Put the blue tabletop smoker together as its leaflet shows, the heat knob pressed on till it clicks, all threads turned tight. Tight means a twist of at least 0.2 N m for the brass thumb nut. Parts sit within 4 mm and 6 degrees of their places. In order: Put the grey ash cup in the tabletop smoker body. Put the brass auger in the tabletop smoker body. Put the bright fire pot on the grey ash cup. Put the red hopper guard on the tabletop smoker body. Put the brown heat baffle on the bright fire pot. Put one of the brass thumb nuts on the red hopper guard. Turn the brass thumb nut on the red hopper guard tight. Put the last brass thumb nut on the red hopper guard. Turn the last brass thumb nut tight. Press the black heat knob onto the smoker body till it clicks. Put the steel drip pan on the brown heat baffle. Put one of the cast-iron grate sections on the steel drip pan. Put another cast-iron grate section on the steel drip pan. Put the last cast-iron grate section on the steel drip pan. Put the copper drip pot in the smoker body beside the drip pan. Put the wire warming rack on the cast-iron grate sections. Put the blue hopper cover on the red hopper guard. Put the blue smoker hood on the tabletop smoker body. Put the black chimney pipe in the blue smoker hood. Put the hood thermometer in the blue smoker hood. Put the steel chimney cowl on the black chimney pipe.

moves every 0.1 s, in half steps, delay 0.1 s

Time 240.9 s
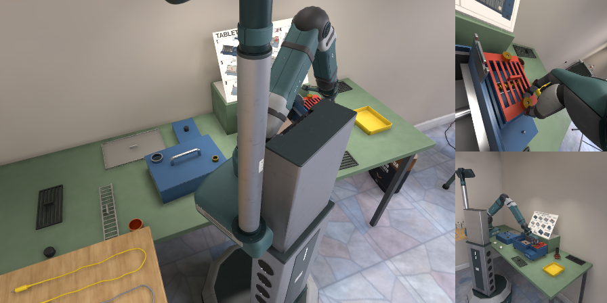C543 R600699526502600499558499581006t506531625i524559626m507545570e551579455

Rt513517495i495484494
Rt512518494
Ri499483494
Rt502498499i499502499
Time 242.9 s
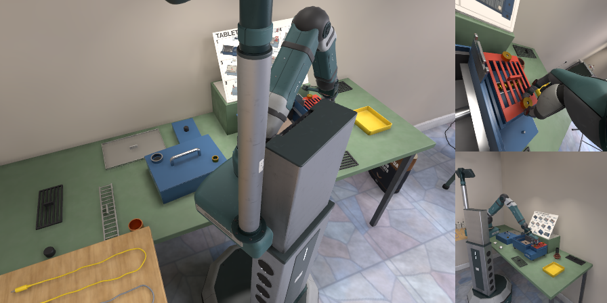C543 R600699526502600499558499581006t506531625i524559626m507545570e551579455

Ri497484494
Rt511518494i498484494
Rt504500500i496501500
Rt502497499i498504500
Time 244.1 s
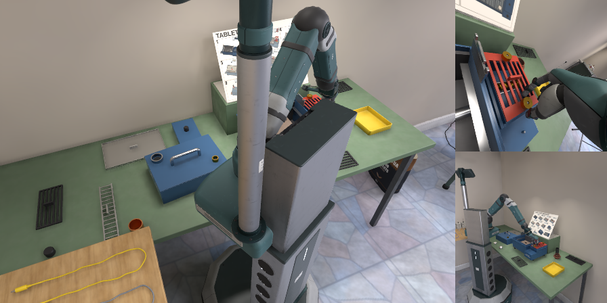C543 R600699526502600499558499581007t500531624i530560625m507545570e551579455

Rt515511499i493487496
hold
Rt514511498i494488495
Rt514512497
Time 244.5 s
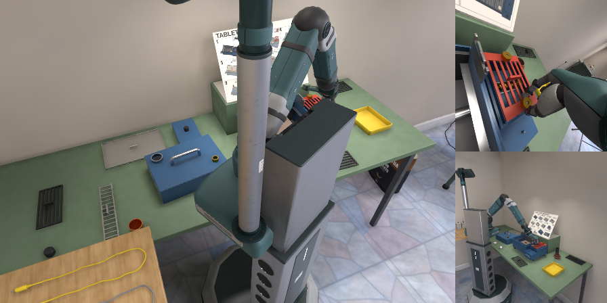C543 R600699525502600499558499581003t503533625i527557626m507545570e551579455

Rt514513496i493487494
Rt514514495
Rt514516495i494485494
Rt513517494
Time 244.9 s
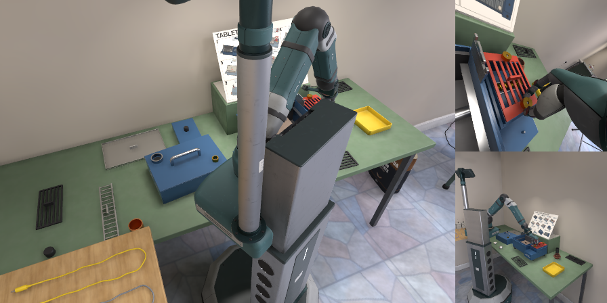C543 R600699526502600499558499581008t507530625i522560626m507545570e551579455

Ri498484494
Rt504501499i497501499
Rt502498499i498503499
Rt501496500i499504500
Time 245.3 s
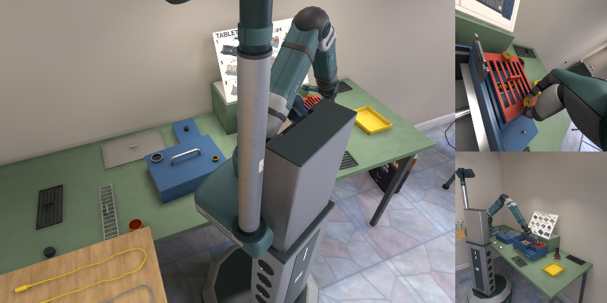C543 R600699526502600499558499581012t514527624i516563626m507545570e551579455

Rt499497500i502503500
Rt493499500i508501500
R500500500t487504500i512497500
Rt486507500i513494500
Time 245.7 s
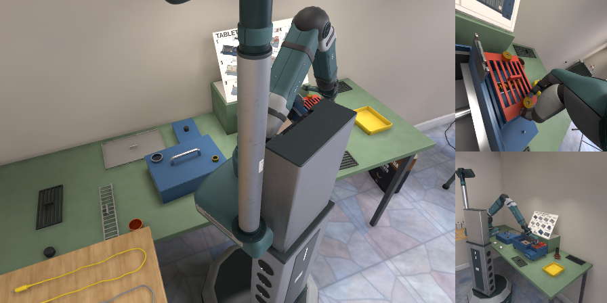C543 R600699525502600499558499581016t513524624i518566626m507545570e551579455

Rt492508500i508492500
Rt501511499i500489498
Rt510515498i494485495
Rt513516497i492484494
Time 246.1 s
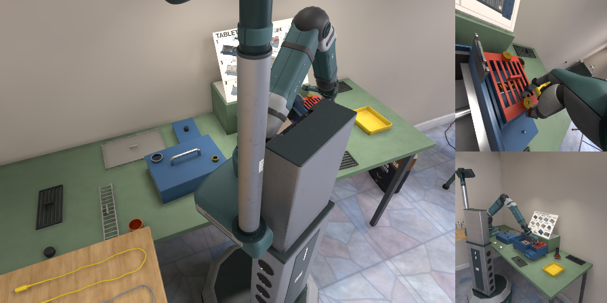C543 R600699526502600499558499581004t501532624i530558626m507545570e551579455

Rt514511499i493488496
Rt514510498i493488495
Rt514511498i493488495
Rt514512496
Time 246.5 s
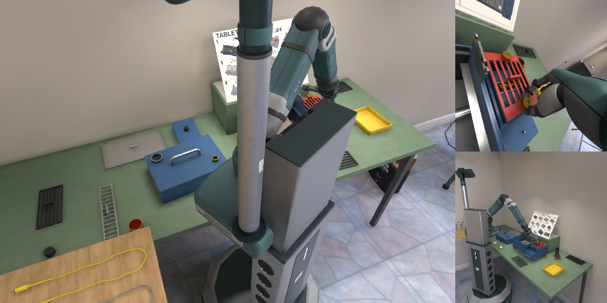C543 R600699525502600499558499581003t504533625i527557626m507545570e551579455

Rt514514496i494487494
Rt514515495i494486494
Rt513516495
Rt512518494i497484494
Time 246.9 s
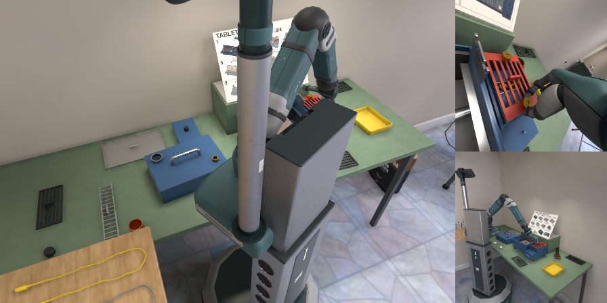C543 R600699526502600499558499581008t508529625i521561626m507545570e551579455

hold
Rt503499499i497502499
Rt501496499i498505499
Ri500504500
